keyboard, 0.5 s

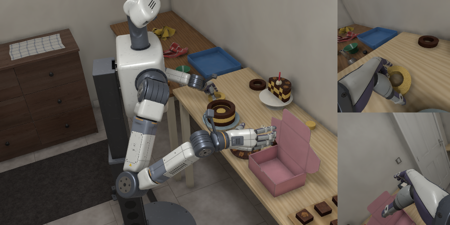R 239 858 1059, 61 28 75, 79 -20 -57, 96, tips 15 -12 123, 21 106 124, 4 106 125, -13 107 122, -28 104 102. L 168 1246 1852, 46 88 -4, -13 2 -99, 72, tips 15 12 123, 15 -105 123, 7 -44 74, -10 -40 66, -21 -39 59. Base. Camera 1271, -5 59 81, 100 9 0

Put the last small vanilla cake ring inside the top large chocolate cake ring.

L> f1 x20 thumb 0 -9 3 index 0 11 3 middle 0 0 -1
